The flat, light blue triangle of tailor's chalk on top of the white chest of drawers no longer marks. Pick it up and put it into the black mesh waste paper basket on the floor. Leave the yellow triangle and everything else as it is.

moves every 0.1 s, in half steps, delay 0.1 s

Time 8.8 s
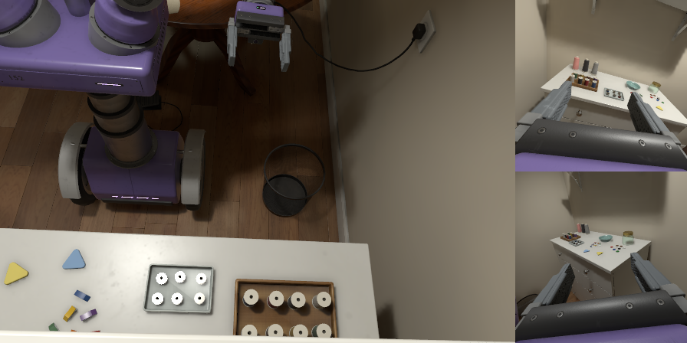C562 R319646353571506430431493428094e302573411 L513634376501507400400491498094e496558426

hold
L498504487500502500500
L494510469503504499500
L488516448504508500500
L482522429507510499497
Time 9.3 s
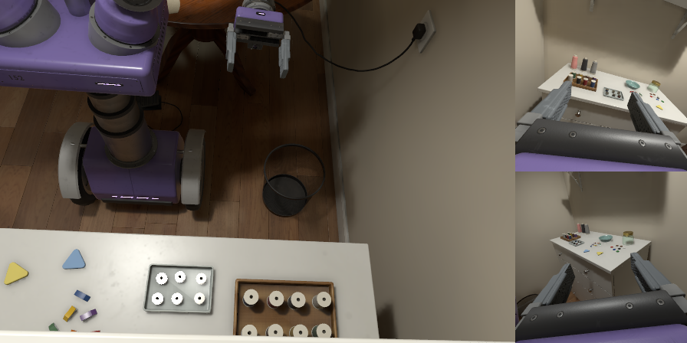C562 R319646353571506430431493428094e302573411 L512636371499508400400492500094e496558425

L478528417510510499500
L470530410513510498496
L462530408514512499500
L457532408517512498496
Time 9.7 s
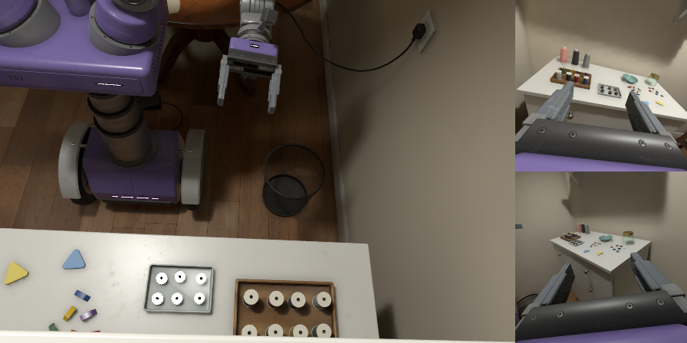C562 R319646353571506430431493428094e302573411 L507642353491516402401492508087e498559420

L453532412518512496500
L444532416520512497495
L436530421523514496500
L429528426521518496496
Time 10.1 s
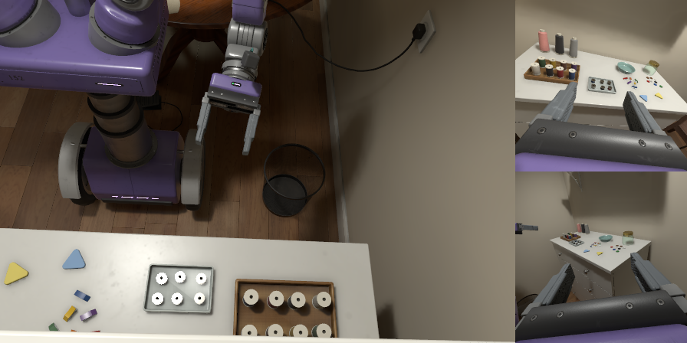C562 R319646353571507430431493428094e302573411 L495649334482529406402492517078e499561413

L426528431521518496500
L424530435522518494497
L420528438520518493500e506516460
L416528442520520493500
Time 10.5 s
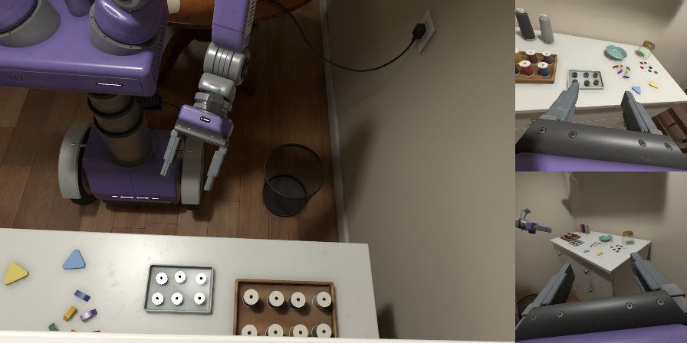C562 R319646353571507430431493428094e302573411 L479655318471544415405493529071e499562405

L414530448521518491500
L411532455521518491500
L408534460517518494500
L408534465512516495500
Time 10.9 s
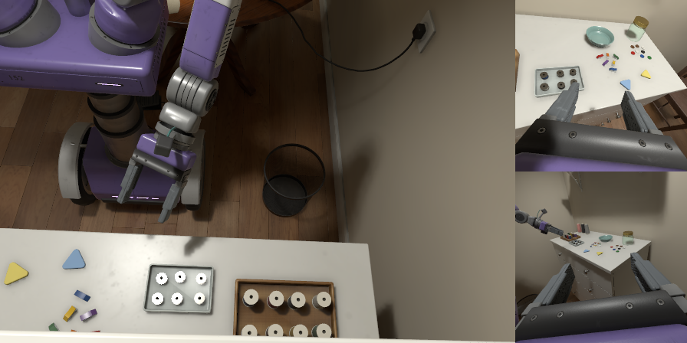C562 R319646353571507430431493428094e302573411 L460662307463558428409493541071e499567393

L408538467506512497500
L410542468503508499500
L420544472497502498500
L436542476491498495500
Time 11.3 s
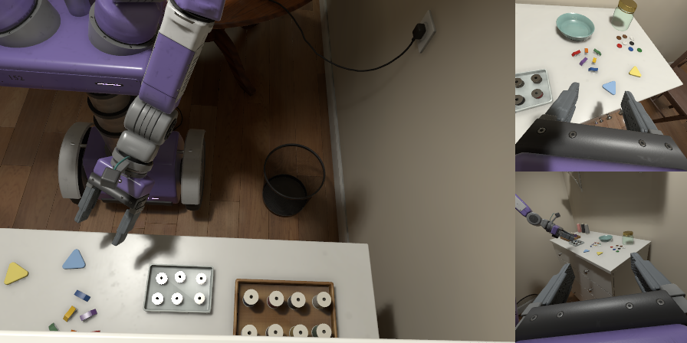C562 R319646353571507430431493428094e302573411 L440671300458562433413492548071e491572376

L456534480490494494500e435518444
L474524485490494494500
L486512492493496496500
hold
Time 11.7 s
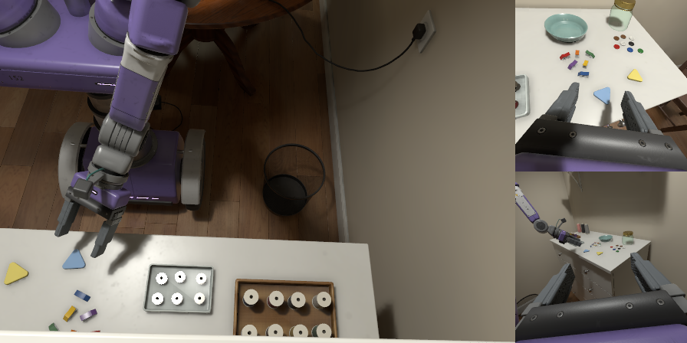C562 R319646353571506430431493428094e302573411 L431677296463558428411499546071e479576364

hold
hold
L497502498
L489516487500498500500e478510481
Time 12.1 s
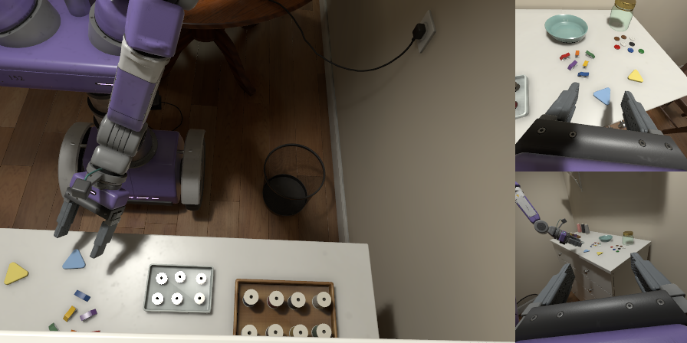C562 R319646353571506430431493428094e302573411 L431677296463558427411500545071e478577363

L480532478e463522468
L478542474
L481542476500498500491
L488534484
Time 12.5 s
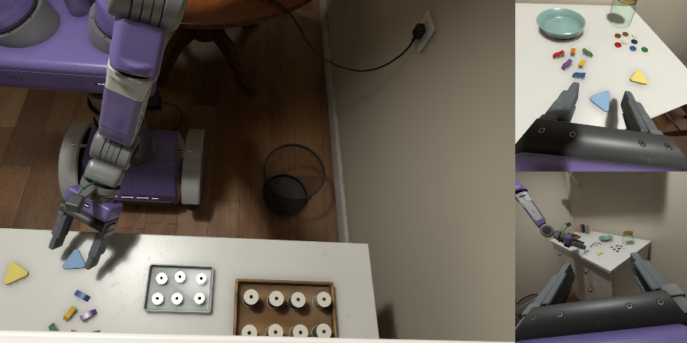C562 R319646353571506430431493428094e302573411 L427684291464558427410500544071e472582357

L491528491500500500483
L496518495
L499510497
L501504498
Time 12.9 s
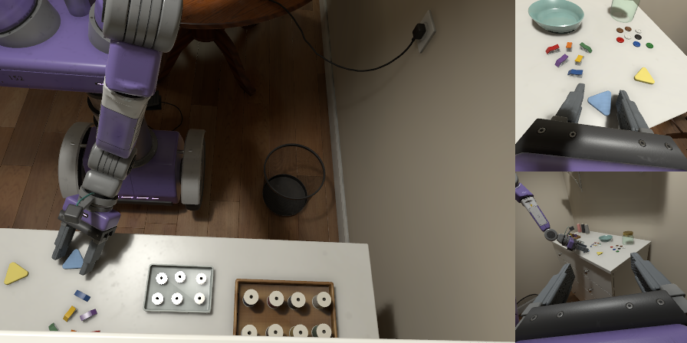C562 R319646353571506430431493428094e302573411 L425690289464558427410500544054e470587353

hold
hold
L500500500500500500460
L500500500500500500460
L500500500500500500460
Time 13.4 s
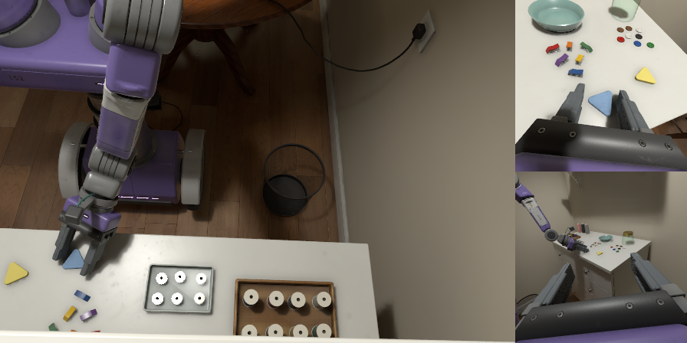C562 R319646353571506430431493428094e302573411 L426690289464558427410500544053e470588353

L500500500500500500460
L500500500500500500490
L500500500500500500490
L500496500500500500490
L500484500
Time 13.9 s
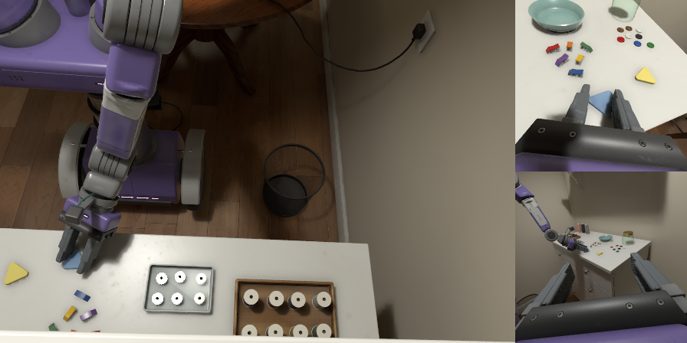C562 R319646353571506430431493428094e302573411 L426690289464558427410500544038e470588353

L500466500
L499444502e485450526
L499432502e474436534
L498438499e474444534
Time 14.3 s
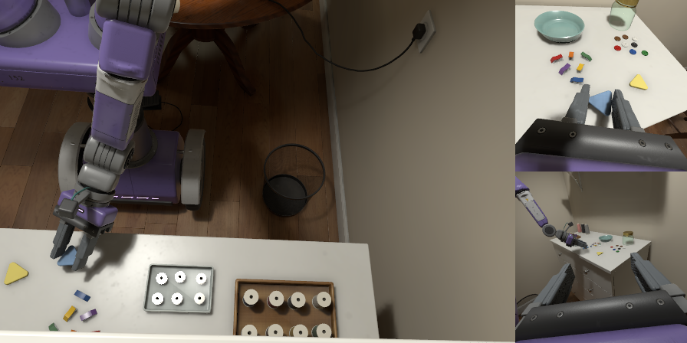C562 R319646353571506430431493428094e302573411 L426681289464558427410500544038e469581356

L500454500e482460529
L500474500
hold
hold
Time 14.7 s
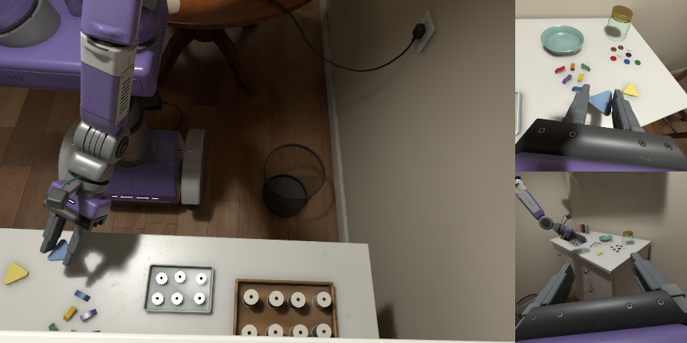C562 R319646353571506430431493428094e302573411 L425672289464558427410500544038e465572362

hold
L517502511
L536504527498498499500
L555506542498496499500
L568508551499496497500
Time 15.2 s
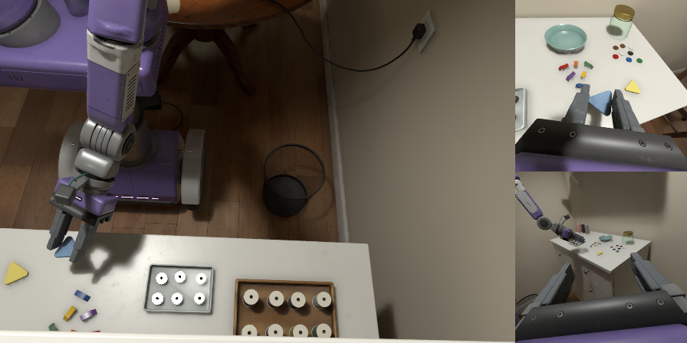C562 R319646353571506430431493428094e302573411 L429673292465558426410500543038e467572363

L579508560498494499500
L586510564498492499500
L585512565498490499500
L585516565498488499500
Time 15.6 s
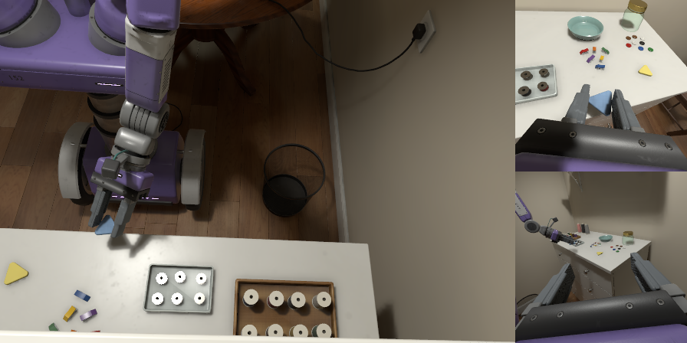C562 R319646353571506430431493428094e302573411 L446675305469557424408502539038e476570368

L586520564500486500500
L584526563500484500500
L585534561500482500500
L584540558502482501500
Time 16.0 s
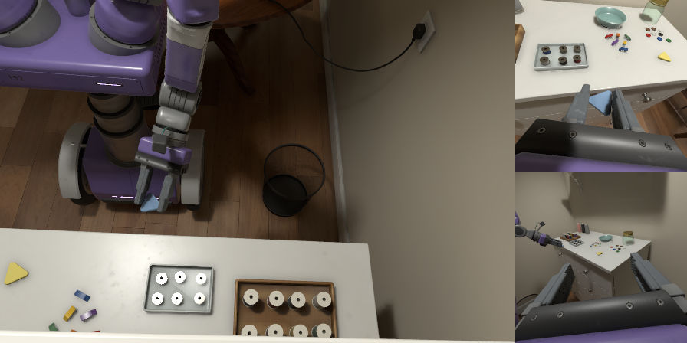C562 R319646353571506430431493428094e302573411 L464679319477557421404502529038e486571372

L584546555502480501500
L583552553503480502500e555552501
L582558550503480502500
L580560549502478501500
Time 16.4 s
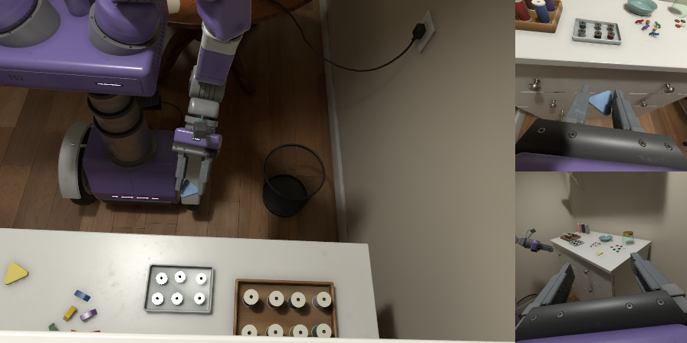C562 R319646353571506430431493428094e302573411 L482689331488558419401501515038e497581373

L579562548502478501500
L578564545503478502500
L578568545502478501500
L576570544502478501500
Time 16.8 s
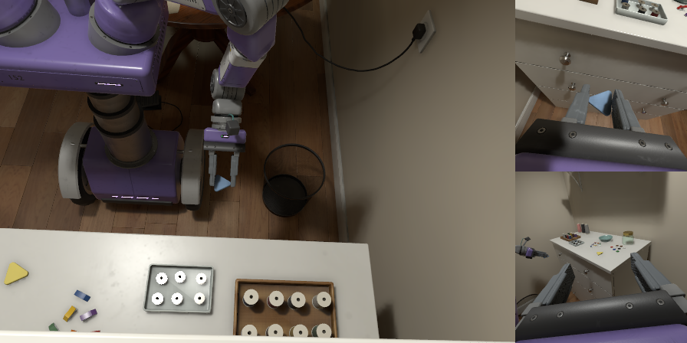C562 R319646353571506430431493428094e301573411 L500702342500559419400499499038e507595373

L572570542502478501500
L572572544500478500500
L571574546499476502500
L569574545499476502500
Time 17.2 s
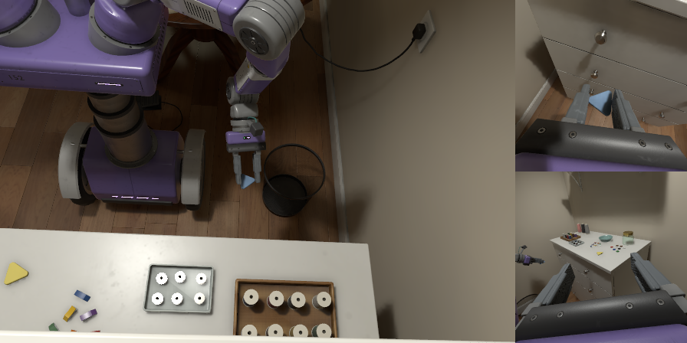C562 R319646353571506430431493428094e301573411 L516718351513559421401499483038e516611377

L566574546501476503500
L566574550502476501500
L565574552502476501500
L564574554501476503500
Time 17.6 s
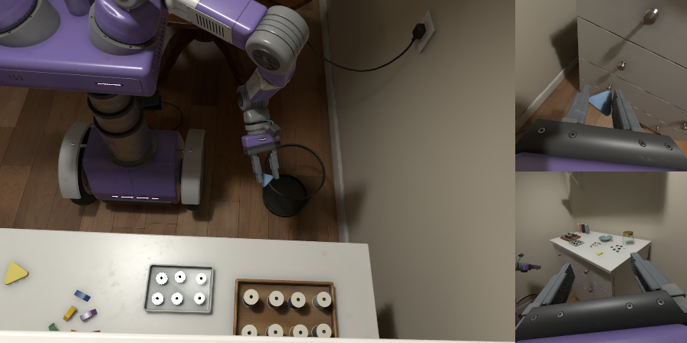C562 R319646353571506430431493428094e301573411 L531734362526559424406497466038e521628384

L562572557501476503500
L561572559502476501500
L559572562503474502500e499562538
L558570564503474502500
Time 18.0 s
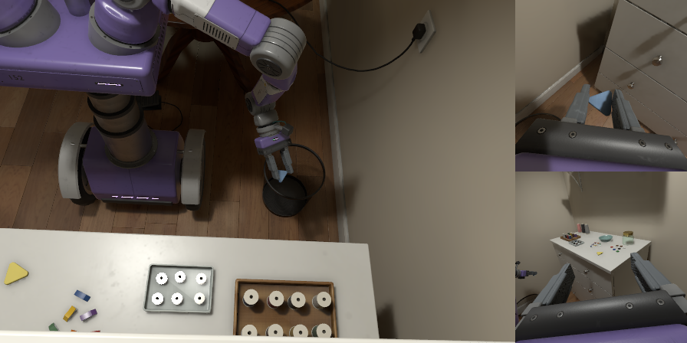C562 R319646353571506430431493428094e301573411 L544750374538560430414496450038e524643394

L556570568505474503500
L553570570506474501500
L551570574506472501500
L547570576508470502500
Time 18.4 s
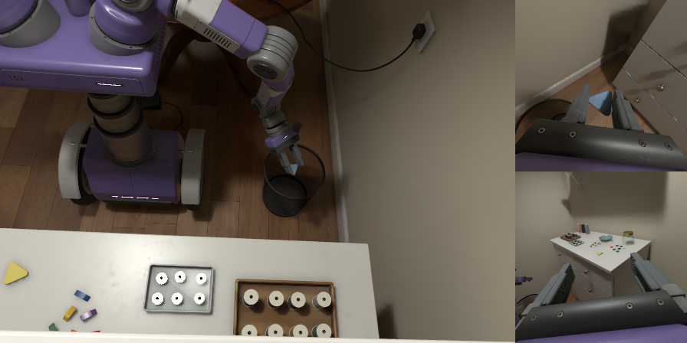C562 R319646353571506430431493428094e302573411 L557766388550563440425496434038e522657404

L541570578507470504500
L534572578507470504500e471558569
L529572580510466503500e465556579
L526568576510466503500e454558566
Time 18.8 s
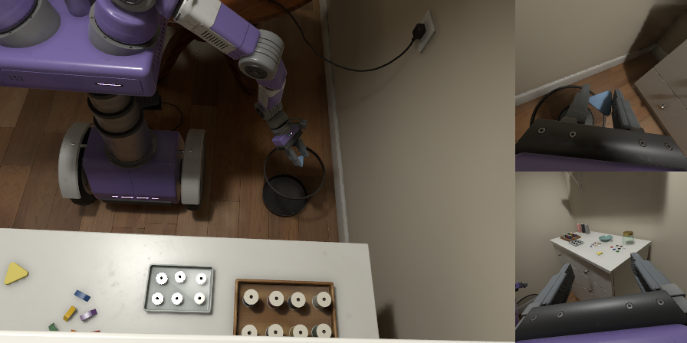C562 R319646353571507430431493428094e302573411 L566781405560567455442498419038e517670417

L517556560506470506500e452556542
L511544543504474505500e455546523
L506530526504480505500e465534513
L501520514503486504500e476522505
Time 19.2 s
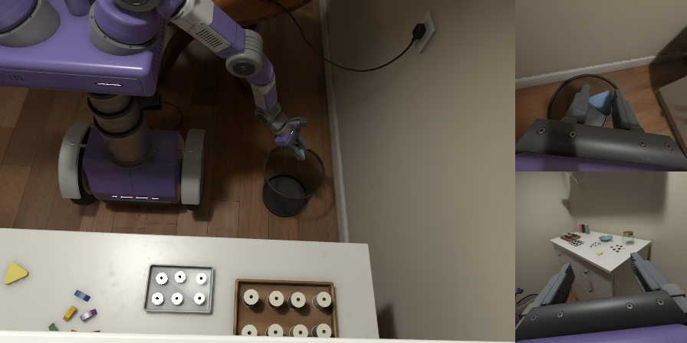C562 R319646353571507430431493428094e302573411 L570794418566570473462501408038e507682427

L503508506e489510503
L499502502500498500500e497504501
L500500500
hold
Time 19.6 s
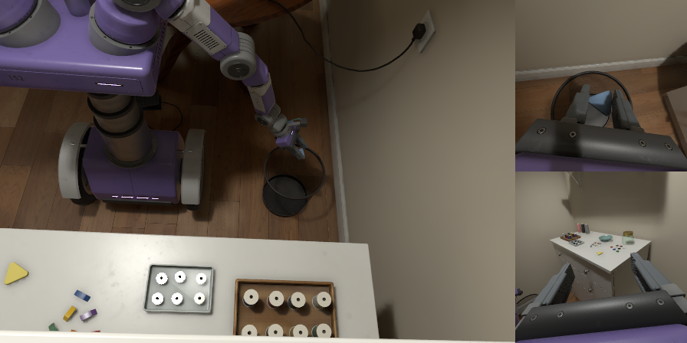C562 R319646353571506430431493428094e302573411 L570796421566572478468501405038e503685428

hold
hold
R500506500e500506500 L500506500e504504500
R500518500e500518500 L500516500e504514500
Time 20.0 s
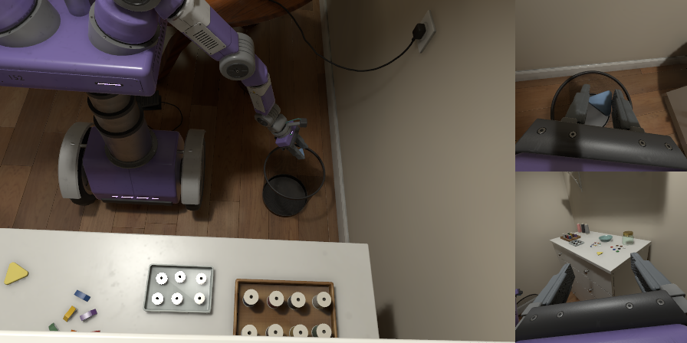C562 R319646353571506430431493428094e301573411 L570797420566572478468501405038e503685428

R500528500e500530500 L500528500e503528499
R500538500e500538500 L501538498e496542500
R500548500e497546498 L500550500e478560499
R500552500e495548497 L499552502e470566500
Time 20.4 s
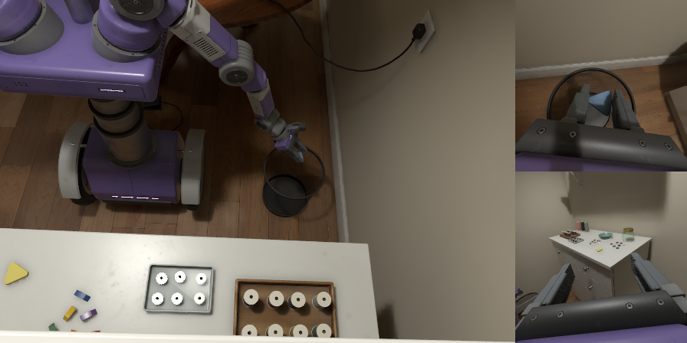C562 R319653353571506430431493428094e301579411 L570804420566572478468501405038e503691428

R500546500e498544499 L500546500e484554500
R500540500e500540500 L502540501e500542500
R500540500e500540500 L500540500e500540500
R500538500e500538500 L501538498e503538499
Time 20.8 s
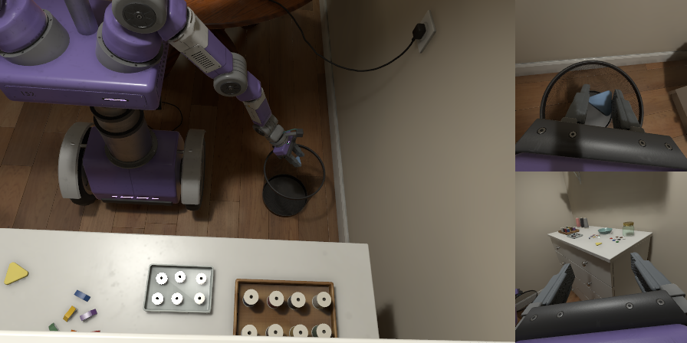C562 R319663353571506430431493428094e301589410 L570814420566572478468501405038e499703428

R500540500e500540500 L500540500e500540500
R500540500e500540500 L500542500e497544501
R500538500e502540501 L500540500e506536501
R500540500e500540500 L500540500e503540499
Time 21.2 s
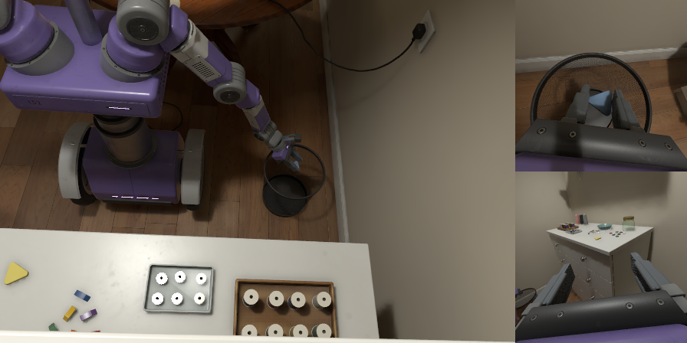C562 R319672353571506430431493428094e300598410 L570823420566572478468501405038e499712428

R500542500e500542500 L502540501e498542499
R500540500e500540500 L500540500e504538500
R500540500e502540501 L500540500e504538500
R500540500e502540501 L500540500e503538499
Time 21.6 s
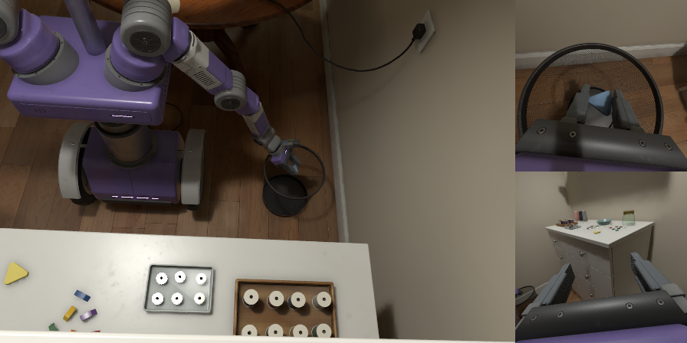C562 R319681353571506430431493428094e301607410 L570831420566572478468501405038e499721428

R500540500e500540500 L500540500e502540501
R500534500e503536502 L500534500e517526503
R500524500e507528504 L500524500e531512501
R500512500e505514503 L503512499e521502500
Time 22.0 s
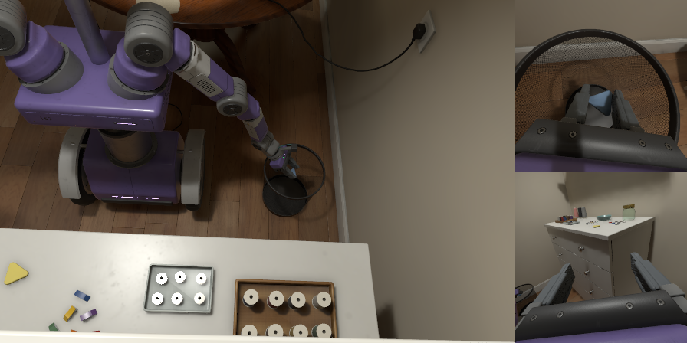C562 R319689353571506430431493428094e301615411 L570839420566572478468501405038e501728428

L500504500
hold
hold
hold
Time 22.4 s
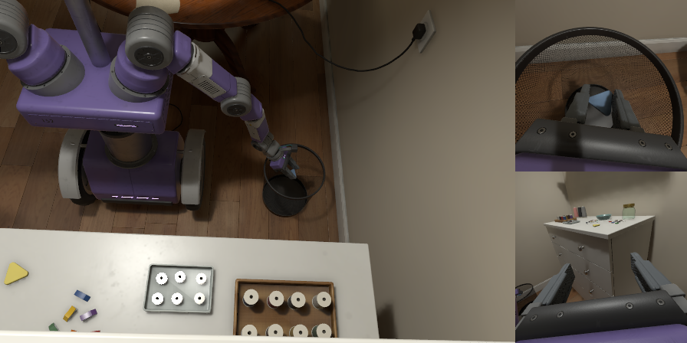C562 R319689353571506430431493428094e302617411 L570840420566572478468501405038e504729428

L500500500500500500528
hold
R500500500
hold
hold
